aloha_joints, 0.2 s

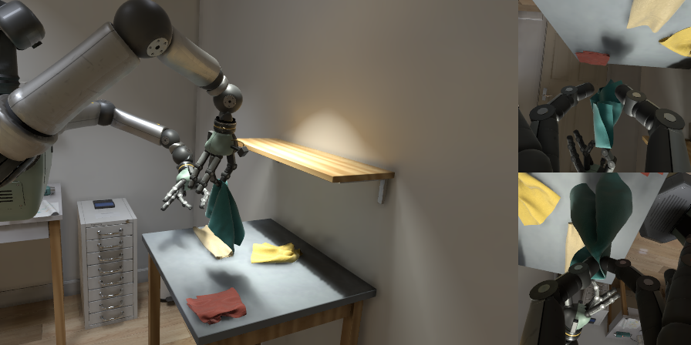R joints 137 17 -129 93 -54 46 -36, 559 -75 299, -1 16 -99, -92 -40 -6, 0, tips 0 -14 144, 23 89 140, 0 2 146, -23 79 145. L joints 97 58 -112 99 -30 38 -32, 553 140 159, 1 -82 -58, 100 2 -1, 23, tips 0 21 145, 23 -103 129, 0 -19 146, -23 -103 129. Torso joints 702. Base. Camera 227 -1034 560, 42 88 -22, 91 -41 7
[1.689, 1.010, -1.949, 1.729, -0.526, 0.670, -0.554, 0.18, 0.000, 0.021, 0.145, 0.023, -0.103, 0.129, 0.000, -0.019, 0.146, -0.023, -0.103, 0.129, 2.383, 0.300, -2.250, 1.623, -0.935, 0.795, -0.622, 0.00, 0.000, -0.014, 0.144, 0.023, 0.089, 0.140, 0.000, 0.002, 0.146, -0.023, 0.079, 0.145, 0.702, 0.000, 0.000, 0.000]

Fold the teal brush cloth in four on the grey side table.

[1.690, 1.010, -1.948, 1.729, -0.527, 0.670, -0.553, 0.19, 0.000, 0.022, 0.145, 0.023, -0.103, 0.129, 0.000, -0.020, 0.146, -0.023, -0.102, 0.128, 2.379, 0.292, -2.245, 1.609, -0.950, 0.797, -0.792, 0.00, 0.000, 0.009, 0.132, 0.023, 0.089, 0.140, 0.000, -0.032, 0.120, -0.023, 0.079, 0.145, 0.701, 0.000, 0.000, 0.000]
